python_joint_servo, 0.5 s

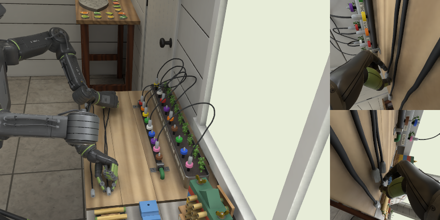R joints 95 17 -131 115 46 -106 89, 433 -218 12, 0 -79 -61, 100 -1 1, 1, tips 15 36 124, 16 59 125, 7 45 63, -10 43 56, -22 42 51. L joints 88 46 -123 114 17 -88 59, 501 326 12, 16 77 -61, -98 21 0, 10, tips 15 -29 124, 15 -65 126, 6 -43 74, -10 -40 66, -21 -40 59. Torso joints 394. Base. Camera 327 -1168 936, 24 82 -53, 97 -23 9
right.servo_j([1.660, 0.302, -2.295, 1.999, 0.807, -1.858, 1.551])
right.gripper.move(0.001)
right.move_thumb(0.015, 0.036, 0.124)
right.move_index(0.016, 0.059, 0.125)
right.move_middle(0.007, 0.045, 0.063)
right.move_ring(-0.010, 0.043, 0.056)
right.move_little(-0.022, 0.042, 0.051)
left.servo_j([1.544, 0.809, -2.141, 1.984, 0.294, -1.543, 1.029])
left.gripper.move(0.010)
left.move_thumb(0.015, -0.029, 0.124)
left.move_index(0.015, -0.065, 0.126)
left.move_middle(0.006, -0.043, 0.074)
left.move_ring(-0.010, -0.040, 0.066)
left.move_little(-0.021, -0.040, 0.059)
torso.move(0.394)
base.move(0.000, 0.000, 0.000)

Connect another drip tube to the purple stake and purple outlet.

right.servo_j([1.660, 0.303, -2.295, 1.998, 0.807, -1.856, 1.550])
right.gripper.move(0.000)
right.move_thumb(0.018, 0.053, 0.118)
right.move_index(0.019, 0.042, 0.119)
left.servo_j([1.545, 0.814, -2.142, 1.983, 0.293, -1.536, 1.027])
left.gripper.move(0.002)
left.move_thumb(0.015, -0.034, 0.124)
left.move_index(0.016, -0.057, 0.125)
left.move_ring(-0.010, -0.041, 0.065)
left.move_little(-0.022, -0.039, 0.059)
